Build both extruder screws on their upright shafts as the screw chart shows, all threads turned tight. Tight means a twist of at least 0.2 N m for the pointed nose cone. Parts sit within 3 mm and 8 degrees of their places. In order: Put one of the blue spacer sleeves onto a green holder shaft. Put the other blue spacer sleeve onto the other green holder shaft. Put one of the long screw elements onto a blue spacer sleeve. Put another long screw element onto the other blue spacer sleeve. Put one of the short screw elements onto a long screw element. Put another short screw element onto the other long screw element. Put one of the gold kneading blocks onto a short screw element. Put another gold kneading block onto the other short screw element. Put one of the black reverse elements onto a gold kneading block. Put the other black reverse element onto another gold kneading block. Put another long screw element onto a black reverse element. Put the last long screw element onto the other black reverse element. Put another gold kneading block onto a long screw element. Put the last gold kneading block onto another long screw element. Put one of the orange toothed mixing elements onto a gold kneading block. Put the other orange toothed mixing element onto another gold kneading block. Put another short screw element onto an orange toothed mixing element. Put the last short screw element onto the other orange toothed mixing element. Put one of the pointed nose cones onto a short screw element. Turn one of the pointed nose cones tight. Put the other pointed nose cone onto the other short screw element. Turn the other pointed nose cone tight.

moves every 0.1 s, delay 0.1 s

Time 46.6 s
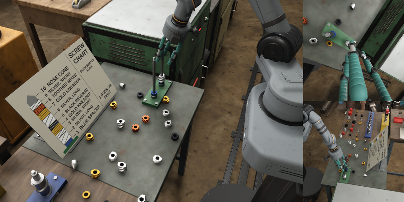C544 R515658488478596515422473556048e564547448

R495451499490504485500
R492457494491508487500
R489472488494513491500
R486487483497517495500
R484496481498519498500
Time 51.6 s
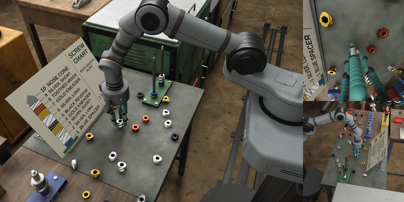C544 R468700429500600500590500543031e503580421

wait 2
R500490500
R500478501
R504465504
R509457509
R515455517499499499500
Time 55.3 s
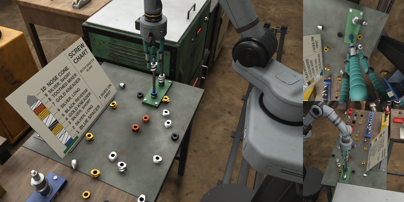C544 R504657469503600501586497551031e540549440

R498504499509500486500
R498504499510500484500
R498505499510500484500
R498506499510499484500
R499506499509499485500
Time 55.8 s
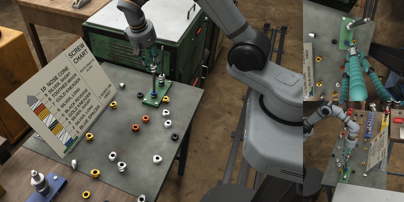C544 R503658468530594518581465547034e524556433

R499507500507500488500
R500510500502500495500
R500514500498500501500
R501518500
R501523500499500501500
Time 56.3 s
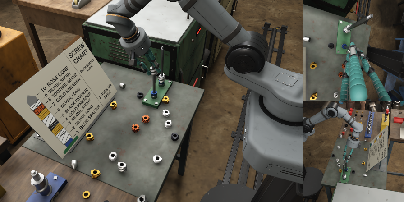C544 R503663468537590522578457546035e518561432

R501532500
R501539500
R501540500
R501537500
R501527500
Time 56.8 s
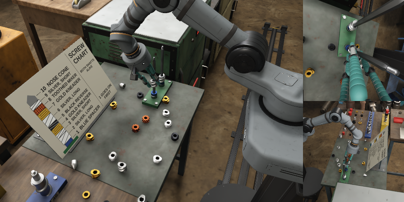C544 R503681468537591522578458546035e513570435

R501518500
R501509500
hold
hold
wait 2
R501500500500500500513
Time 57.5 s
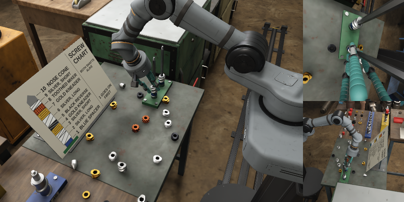C544 R503688468536591521578458546035e511576436

hold
hold
hold
R498495499
R495485497
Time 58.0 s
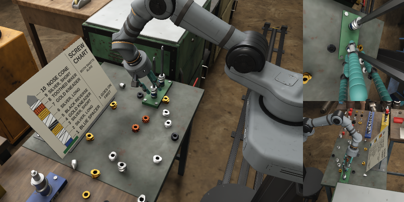C544 R503688468536591521578458546048e511576436

R494472497
R496459498499500501500
R500451500497500505500
R502447501494500510500
R503446502491500513500e548459506
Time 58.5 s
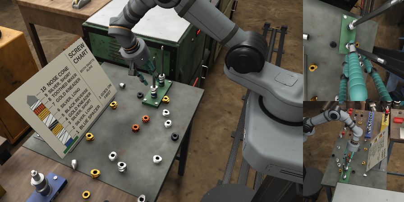C544 R501668467531593519580464548048e522559434

R502446502490501515500
R502450501489499515500
R502456498490494513500
R503467496492489510500
R504480495495485506500
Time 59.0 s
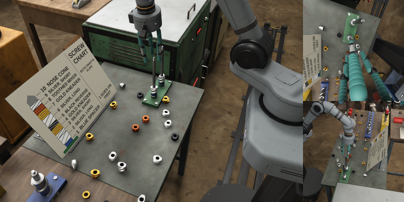C544 R503641467505600504582494556048e545544435

R504490494497482502500
R504495493498481500500
R504497493499481500500
R504499494499481501500
R504500494499481500500
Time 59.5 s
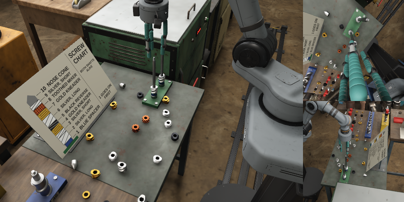C544 R505637464501600501562499579048e550541434

R505500494499481500500
R504501493500481500500
R504503493500481500500
R504506493500481500500
R505508494500481500500
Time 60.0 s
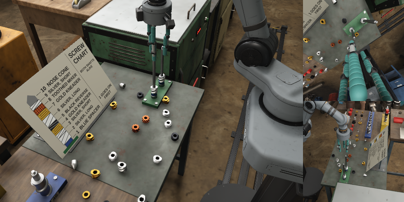C544 R507637461500600500529500596048e553540432

R504509494500481500500
R504511493499482500500
R504513492499481500500
R504515494500481500500
R505517493500481500500
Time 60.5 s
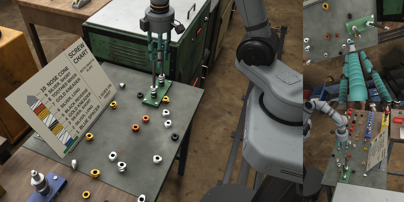C544 R509644457500600500490500599048e553540432

R505519493500481500500
R504521493500481500500
R504523494500482500500
R504525494500481500500
R505527493499481500500
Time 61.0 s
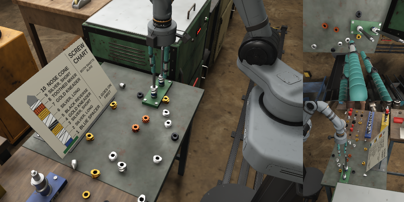C544 R512656453500600501456500590048e550543433

R505528493499481500500
R505529493500481500500
R504529493500481501500
R504529493500481501500
R505529494500481500500
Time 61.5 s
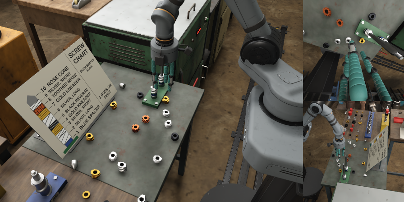C544 R514670450500600500429500570048e544548436

R504531494500481500500
R504535494500484500500e485523505
R503540495500487501500
R503538497500491501500
R501531499
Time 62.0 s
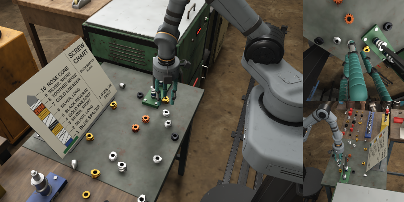C544 R516691446500600500410500543048e532563439

R499519500
R500508500
hold
hold
hold
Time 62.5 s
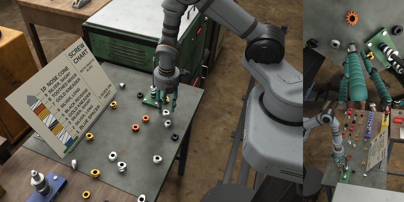C544 R516698446500600501409500541048e530567440

R501502498
R503505497
R503511498
R501516500
R500512501
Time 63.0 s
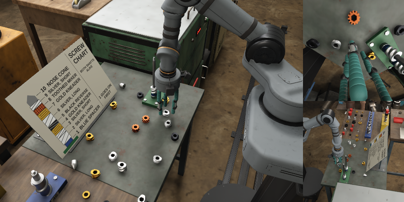C544 R517700445500600501409500541048e529569440

hold
hold
hold
R500500500500500500481
hold
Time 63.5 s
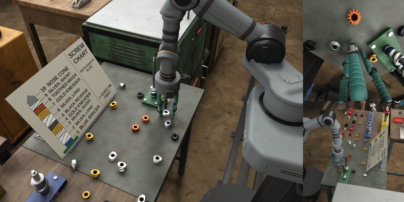C544 R517703446500600500409500541048e528572441

hold
hold
hold
hold
hold
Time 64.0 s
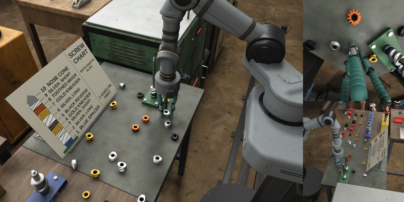C544 R517703446500600500409500541032e528572441

hold
R500490500e507492498
R500478500
R500465503
R499456507
R498452515
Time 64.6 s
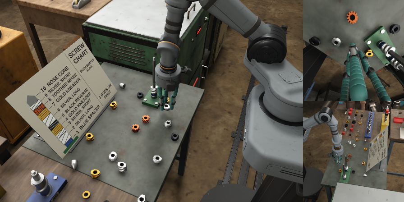C544 R517689447499600501409499542032e536560439

R498453522
R498453526499499499500
R498453527
R497454527
R497454527
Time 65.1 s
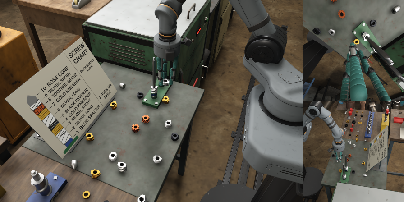C544 R516666459500600500409500541032e548549440

R497454529
R497455531500499500500
R497457533
R497461536
R496475540
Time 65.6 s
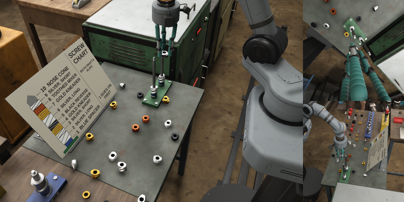C544 R515642475500600499408500540032e557544442

R496491541501499499500
R497506530
R499514516
R500511505
hold
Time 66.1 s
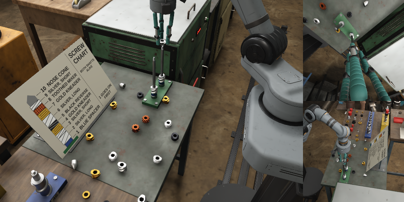C544 R514641489501600500408501539031e553550451

hold
R500500501500500501500
hold
hold
R500504499500498500500
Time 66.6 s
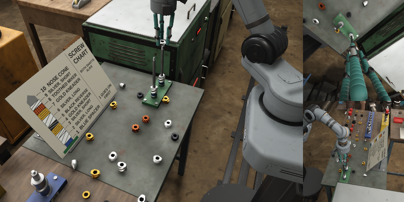C544 R514641490500600500408500539031e554549451

R500508499500497500500
R500511500
R500512500
R500512500
R500512500
